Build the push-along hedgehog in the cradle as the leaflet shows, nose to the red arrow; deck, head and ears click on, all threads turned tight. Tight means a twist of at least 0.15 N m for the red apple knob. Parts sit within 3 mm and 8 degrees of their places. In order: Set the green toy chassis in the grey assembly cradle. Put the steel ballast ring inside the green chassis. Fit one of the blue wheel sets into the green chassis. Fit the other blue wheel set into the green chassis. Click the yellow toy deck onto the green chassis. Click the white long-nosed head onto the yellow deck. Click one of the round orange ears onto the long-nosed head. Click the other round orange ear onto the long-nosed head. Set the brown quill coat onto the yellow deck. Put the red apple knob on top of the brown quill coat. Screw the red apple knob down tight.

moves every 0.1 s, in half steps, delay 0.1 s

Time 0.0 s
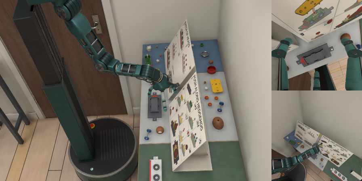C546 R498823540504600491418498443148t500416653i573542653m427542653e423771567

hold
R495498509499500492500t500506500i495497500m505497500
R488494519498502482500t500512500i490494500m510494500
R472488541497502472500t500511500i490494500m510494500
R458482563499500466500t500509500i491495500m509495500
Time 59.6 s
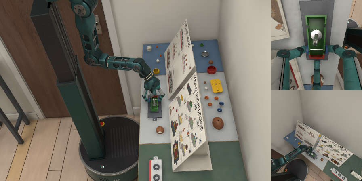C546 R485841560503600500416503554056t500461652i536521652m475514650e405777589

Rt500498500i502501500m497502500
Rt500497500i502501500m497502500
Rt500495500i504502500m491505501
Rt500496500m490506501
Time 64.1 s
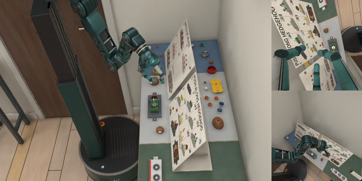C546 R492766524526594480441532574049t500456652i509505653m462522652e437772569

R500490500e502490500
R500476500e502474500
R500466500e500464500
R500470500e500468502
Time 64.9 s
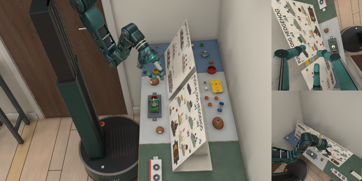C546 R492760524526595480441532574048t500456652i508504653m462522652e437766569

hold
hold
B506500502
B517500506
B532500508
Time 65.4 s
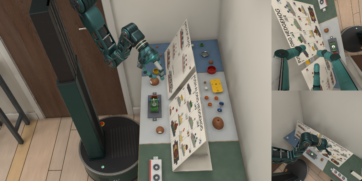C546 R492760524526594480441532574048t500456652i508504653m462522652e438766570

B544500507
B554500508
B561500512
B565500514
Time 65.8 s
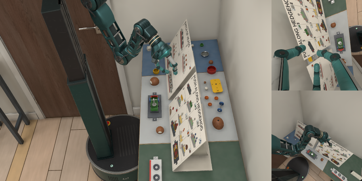C546 R511760531527594481438532571048t500456652i508504653m462522652e455766574

B565499516
B562499516
B555499516
B547499516
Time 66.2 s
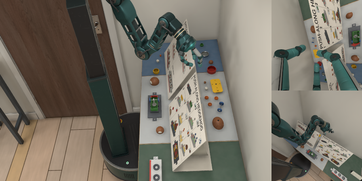C546 R541760541527595482434532568048t500456652i508504653m462522652e482766581

B535499512
B522499508
hold
hold
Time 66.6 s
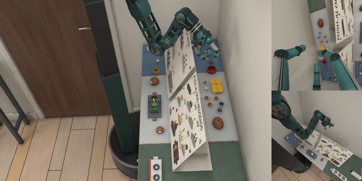C546 R559760548528595483432532566048t500456652i508504653m462522652e497766585

hold
hold
hold
hold
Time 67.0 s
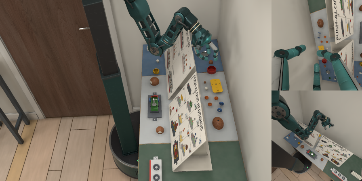C546 R557759547528594483432532566048t500456652i508504653m462522652e497766585

hold
hold
hold
B500500500
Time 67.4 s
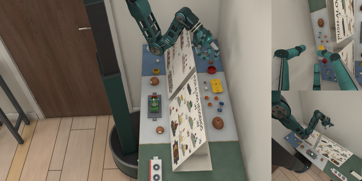C546 R558760548528595483432532566048t500456652i508504653m462522652e497766586

R500504500
R502506500
Re502506500
hold
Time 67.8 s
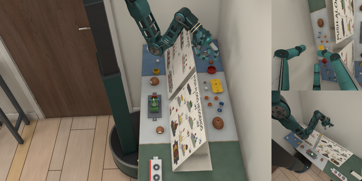C546 R557760548528595483432532566048t500456652i508504653m462522652e497766586

hold
R500500500
hold
R502502502
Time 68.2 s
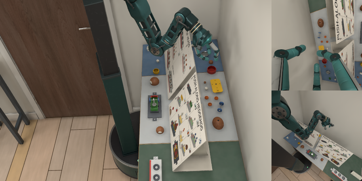C546 R557760548528594483432532566048t500456652i508504653m462522652e497767585

R508514508500502500500
R518532515502504500500
R529556521504506502500
R541576527504506504500
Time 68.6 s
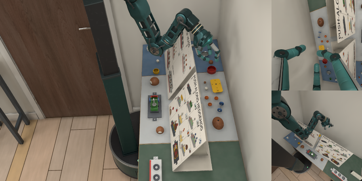C546 R559764549528595483433532567048t500456652i508504653m462522652e496768587

R547596530506510504500
R549612526508516502500
R544624509508524500500
R534628493510532500500
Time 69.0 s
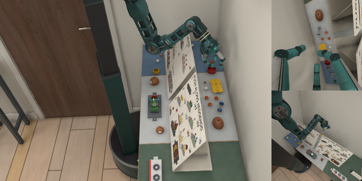C546 R568782554524596486437526573048t500456652i507504653m462522652e492769592

R519626471512538498500
R509620454512540498500
R500610444512540502500
R496594442512536506500
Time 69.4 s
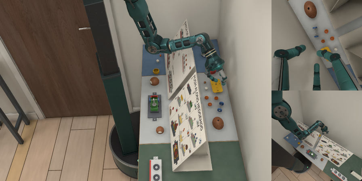C546 R573808550520597488457519588048t500456652i507504653m462522652e493769592

R494572450512532508500
R493552462512524510500
R497526478508514508500
R498508492502506504500
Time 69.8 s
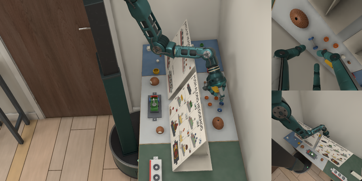C546 R572825540512599494477509597048t500456652i507504653m462522652e500766587

hold
hold
hold
hold
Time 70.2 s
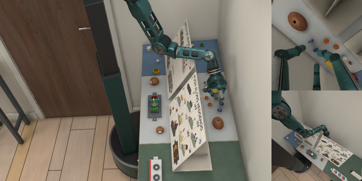C546 R572826539510599494480508598048t500456652i507504653m462522652e502765586

hold
R502508496506502508500
R504518494509506518500
R508532490513508524500
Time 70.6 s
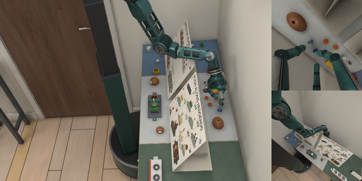C546 R572827539506600497480505598048t500456652i507504653m462522652e503765585

R508548490513510526500
R504556492509508520500
R500556496
R496550500
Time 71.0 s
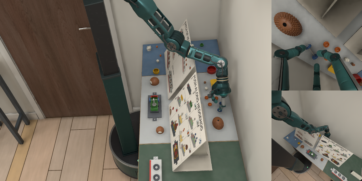C546 R573837537490599504486494599048t500456652i507504653m462522652e518755578

R498538502
R500520502
R500508502
hold
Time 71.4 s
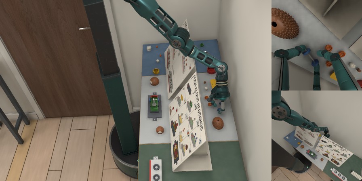C546 R572843537490599504486495599048t500456652i507504653m462522652e525749575

hold
hold
hold
Rt500505501m503498501
hold
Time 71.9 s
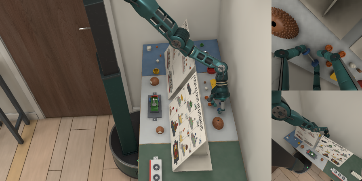C546 R572843537490599504486495599048t500456652i507504653m462522652e525749575

Rt500506500m504498500
Rt500507500m505497500
Rt500508499
Rm505497499
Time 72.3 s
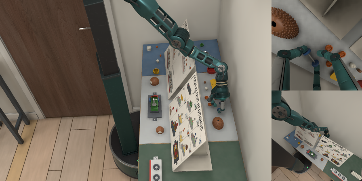C546 R572843537490599504486495599043t500461653i507504653m464521653e525749575

Rt500505499
Rt500504499m506496499
hold
hold
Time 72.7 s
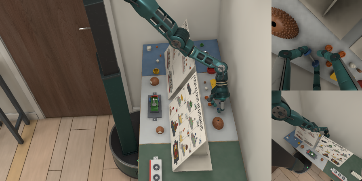C546 R572843537490599504486495599042t500463653i507504653m464521653e525749575

R500480500m507497499
R502458498m507497499
R500434500m507497499
R500418500m507497499
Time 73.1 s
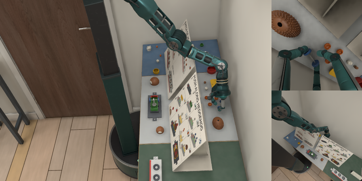C546 R573838537490599504486495599042t500462653i507504653m464521653e521753577

R498404502500500498500m507497499
R498396502496500496500m507497499
R494392504492500486500
R490388506487500478500
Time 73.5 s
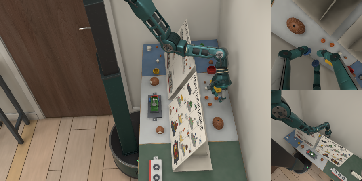C546 R572818537494600502486497599042t500462653i507504653m464521653e514758580

R484382509485500473500
R480376513483500471500
R473374517487500476500
R467376519491500482500
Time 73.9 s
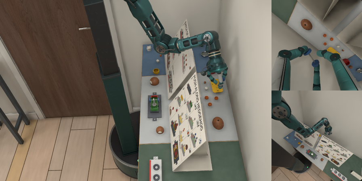C546 R569793539514599491487511598042t500462653i507504653m464521653e504764585

R461388523492500486500
R457402525492500486500
R459426525492500488500
R463450523494500492500
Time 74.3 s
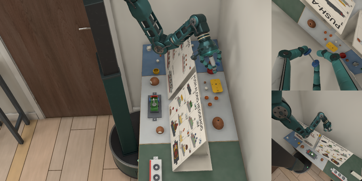C546 R561771544525596485488519598042t500462653i507504653m464521653e501766587

R477474515
R492490506
hold
R502500498
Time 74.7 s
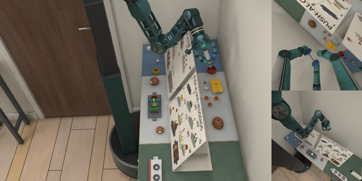C546 R557766547528595483489521597042t500462653i507504653m464521653e500766588

hold
hold
Ri502501500
hold
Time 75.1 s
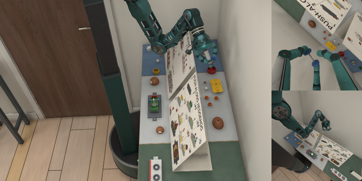C546 R557766547527595483489521597042t500462653i507504653m464521653e500766588

hold
Ri502501500
hold
Ri502501500
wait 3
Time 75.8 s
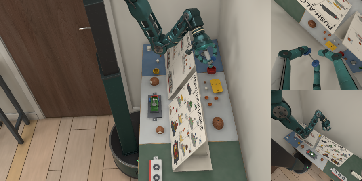C546 R557766547527595483489521597045t500462653i511506653m464521653e501766588

B497500497
B487500490
B472501479
B458501468
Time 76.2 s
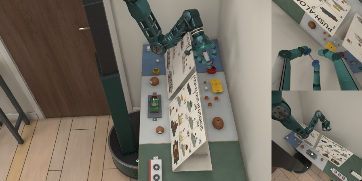C546 R555767545526595483490521597045t500462653i511506653m464521653e499766587

R484494494 B447502460
B440502455
B437503453
B438503454
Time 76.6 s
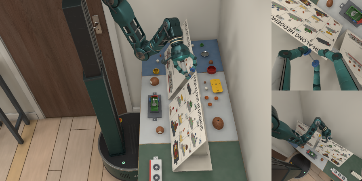C546 R524766528525595480502520598045t500462653i511506653m464521653e478766578

B444502458
B453502466
B466501475
B480501486
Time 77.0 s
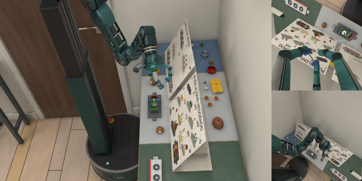C546 R494766517523595477513520597045t500462653i511506653m464521653e453766571

R511502502
hold
hold
hold
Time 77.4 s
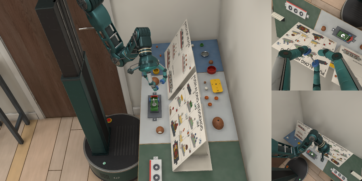C546 R491766516522595477514520597045t500462653i511506653m464521653e447766570

hold
R492498500
hold
hold
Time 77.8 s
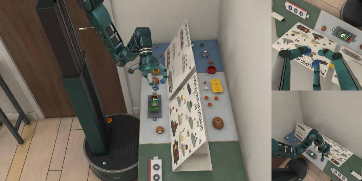C546 R491766516522595477514520597045t500462653i511506653m464521653e447766570

hold
R500504502492500492500
R495506505481500482500
R490512511468500470500
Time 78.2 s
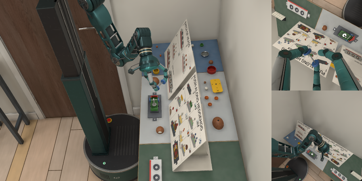C546 R492766516525593473515524596045t500462653i511506653m464521653e446767571

R491516514460500462500
R492524518459500458500
R493530522462500462500
R492542527475498473500
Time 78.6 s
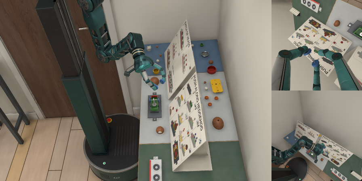C546 R490770518547573451524543587045t500462653i511506653m464521653e424772587

R492550529490498484500
R491550523508510482500
R492544520523524476500
R494542520536536469500
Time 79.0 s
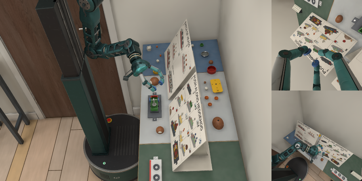C546 R488779523555564446534541584045t500462653i511506653m464521653e407770596

R496540519543544463500
R496538517546550458500
R495534514546552458500
R494532512546552458500
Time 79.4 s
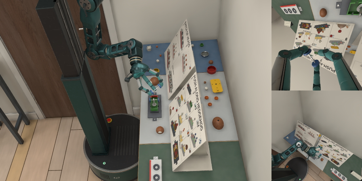C546 R487787527556565448567503574045t500462653i511506653m464521653e409771594

R496528511548552458500
R496526511548552458500
R498524509548552460500
R497524507548552460500
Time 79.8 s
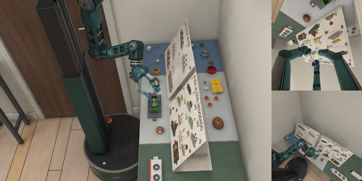C546 R487793529556565448583460539045t500462653i511506653m464521653e413771593

R497524507546552458500
R497524507546552458500
R496524507548552460500
R496522507548552460500
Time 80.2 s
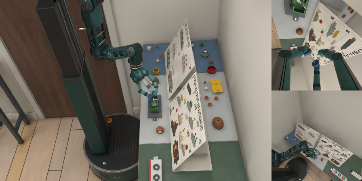C546 R486798531556565449572431491045t500462653i511506653m464521653e415771593

R497522507546552460500
R497524507547552462500
R499524506549554464500
R497524507550554468500
